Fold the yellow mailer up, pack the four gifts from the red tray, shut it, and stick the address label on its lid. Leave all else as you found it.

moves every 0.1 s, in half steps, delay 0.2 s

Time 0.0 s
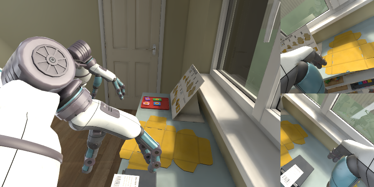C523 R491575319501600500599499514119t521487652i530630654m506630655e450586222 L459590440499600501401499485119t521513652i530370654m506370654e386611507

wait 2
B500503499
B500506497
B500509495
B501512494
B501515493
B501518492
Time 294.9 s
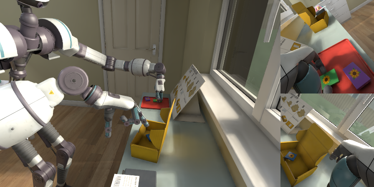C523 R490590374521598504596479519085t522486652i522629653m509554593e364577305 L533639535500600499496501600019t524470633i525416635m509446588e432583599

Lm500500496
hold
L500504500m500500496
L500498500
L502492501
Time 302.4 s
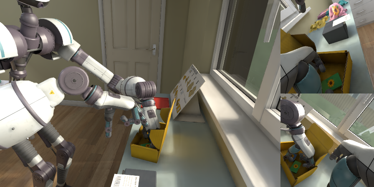C523 R491590374521598504596479519085t522486652i522629653m509554593e364577305 L511630407500600500464500593032t524478635i524407635m509446592e457605531

L478440567
L487462588e495482579
L494480596
L505490598
L518494598
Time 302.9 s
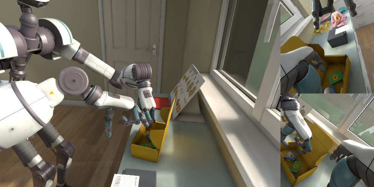C523 R490590374521598504596479519085t522486652i522629653m509554593e364577305 L507614421500600500464500593030t524477634i524407635m509446592e459599542

L527496600502494501500t498503506i499497506
L533496602502482501500
L530500602500472500500t498503505
L525500601500464500500
L518502601500462500500t499500501
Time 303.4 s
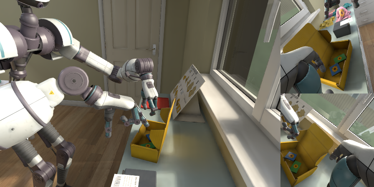C523 R491590374521598504596479519085t522486652i522629653m509554593e364577305 L512612446500600500457500590034t522479639i523404641m509446592e453596562

L512502598500462500500
L509504599501462498500t501500500
L510506601501460498500
L508508600500460500500
L508510600502460501500
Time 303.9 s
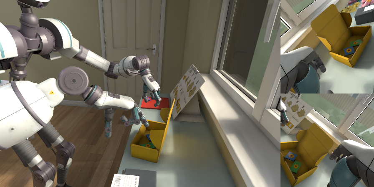C523 R490590374521598504596479519085t522486652i522629653m509554593e364577305 L516612472501600499430501571035t522480640i523404641m509446592e442593582

L507512599503462500500e452470564
L505514600501462498500
L504516602501462498500
L504516602500460500500
L503518601500460500500
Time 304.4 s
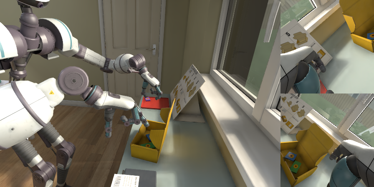C523 R491590374521598504596479519085t522486652i522629653m509554593e364577305 L517615497501600499410501543035t523480640i523404641m509446592e428587598

L500520601501462498500
L497522601503462500500
L495524600503462500500
L495526600500460500500
L493528600500460500500e458458538
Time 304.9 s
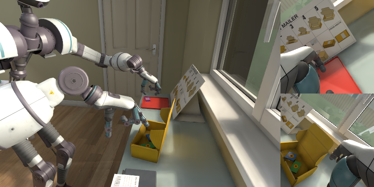C523 R490590374521598504596479519085t522486652i522629653m509554593e364577305 L517620523501600500400501510035t523480640i523404641m509446592e415579611

L494522580503470500500
L494512542503484500500
hold
L501500498
hold
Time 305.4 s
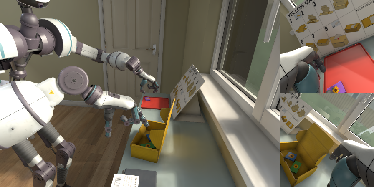C523 R490590375521598504596479519085t522486652i522629653m509554593e364578305 L516625541502600500401502485035t523480640i523404641m509446592e406570619

L500504500
L497526503
L496548505
L496552502
L497538500
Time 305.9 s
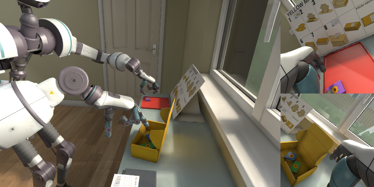C523 R490590374521598504596479519085t522486652i522629653m509554593e364578305 L515628541502600501401502485035t523480640i523404641m509446592e406571619

L500522500
L502512501
L508508499
L517504498
L524504496
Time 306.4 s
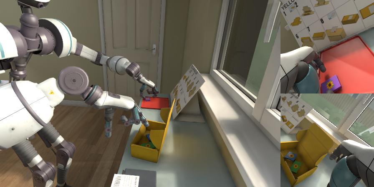C523 R490590374521598504596479519085t522486652i522629653m509554593e364578305 L515635542502600501401502485035t523480640i523404641m509446592e404575618

L527504496
L528504497
L525502498
L508502496
L488502495i501502497
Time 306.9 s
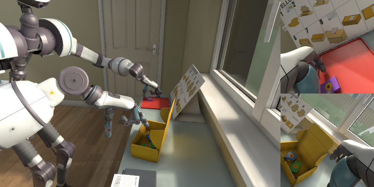C523 R490590374521598504596479519085t522486652i522629653m509554593e364578305 L522636541502600501401502485035t523480640i523404641m509446592e407580614

L481504498i500502498
L483508499t501495499i500504500m500500499
L492512501t501499497i500501498m500500501
L497514500t501497495
L500514500t500496500i500504499m500500499
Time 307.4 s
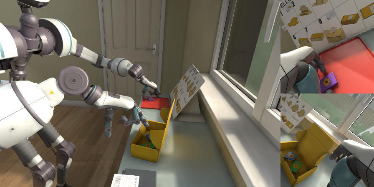C523 R490590374521598504596479519085t522486652i522629653m509554593e364578305 L519637540502600501401502485031t523478639i524407640m509446592e406580614

L500514500t500500499i500500498m499500500
Lt500500501i500500499
Lt501496499i501503498m500500498
Lt501491498i501509497m501501496
Lt501492498i501508497
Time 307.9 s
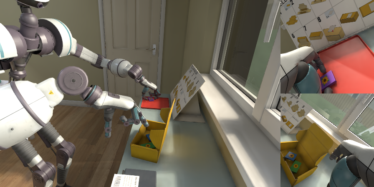C523 R490590374521598504596479519085t522486652i522629653m509554593e364578305 L519639540502600501401502485028t523476636i524408637m508446593e406581614

Lt501503499i500496500m500500502
Lt500508499i499492501
Lt500509499i499492501
L498502499t500498500i500504501
Lt500497500i501505500
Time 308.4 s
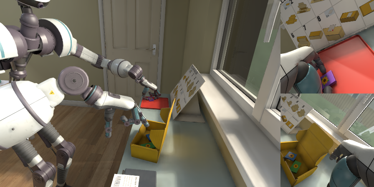C523 R490590374521598504596479519085t522486652i522629653m509554593e364578305 L519640540502600501401502485026t524474633i525409635m509446592e406582614

Lt500496500
L500502500t500497500i501505500
Lt500497500i500505500
Lt500497500
Lt500501500i499500500
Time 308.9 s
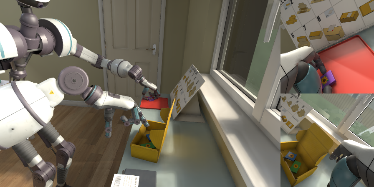C523 R490590374521598504596479519085t522486652i522629653m509554593e364578305 L519640540502600501401502485020t524471633i526415635m508446592e406582614

Lt500497499i501504499m500500499
Lt501491497i502509496m500500496
L500504500t501487496i502513495
Lm500500496
Lt501487496i502513495m500500496
L500498500m500500496
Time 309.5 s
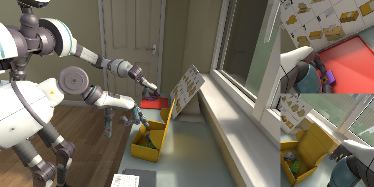C523 R490590374521598504596479519085t522486652i522629653m509554593e364578305 L519640540502600501401502485017t524469633i526418634m508446589e406582614

L500494500m500500496
L502486501i502514495m500500496
L502478501e505482507
L500472500t501487495m500500496
L500466500
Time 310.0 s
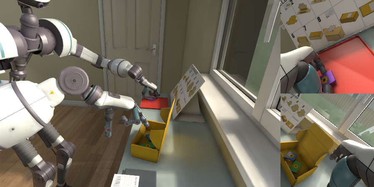C523 R491590374521598504596479519085t522486652i522629653m509554593e364578305 L519639540502600501401502485016t524468633i526418635m509446583e406581614

L498458499
L500452500m500498499
L500466500
hold
hold
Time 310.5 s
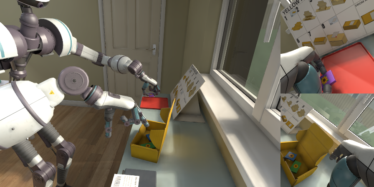C523 R491590374521598504596479519085t522486652i522629653m509554593e364577305 L519629540502600501401502485016t524468634i526418635m509445579e407576616

hold
hold
L501476462500512500500
L500452422500524500500
L500442396500530500500
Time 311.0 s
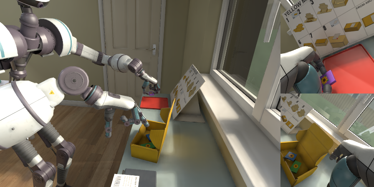C523 R490590374521598504596479519085t522486652i522629653m509554593e364577305 L519628540502600501401502486017t524468634i526418635m509444579e408575616

L500454396502530501500
L498470395499530502500
L497482394499530502500
L497492391499528502500
L499494388500528500500
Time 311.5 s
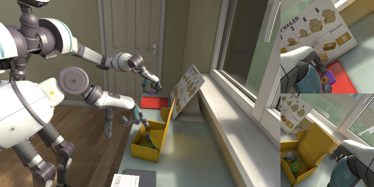C523 R491590374521598504596479519085t522486652i522629653m509554593e364577305 L519617514501600500401501511017t524468634i526418635m509444579e419583607

L498494387500530500500
L497494384500530500500e555528434
L496496385499530502500
L496496385499530502500
L493498386499530502500
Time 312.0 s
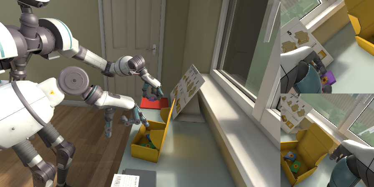C523 R491590374521598504596479519085t522486652i522629653m509554593e364577305 L519615486501600501407501536017t524468634i526418635m509444579e433593590

L490498386498528499500
L488498386498528499500
L484498388497530500500
L475500389499530502500
L465502391499530502500
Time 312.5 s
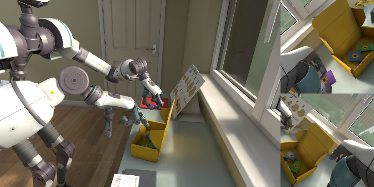C523 R490590374521598504596479519085t522486652i522629653m509554593e364577305 L517614457501600501419500559017t524468634i526418635m509444579e446598570

L458502390500528500500
L458502393500528500500
L471502393497530500500e530502426
L488508395497530500500
L503524399499530502500
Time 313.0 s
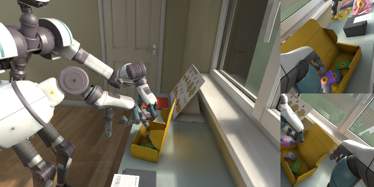C523 R490590374521598504596479519085t522486652i522629653m509554593e364577305 L508615429500600501437499578017t524468634i526418635m509444579e454602550

L512546406499528502500
L518574434499528502500
L518588463498526499500
L513564490498518499500
hold
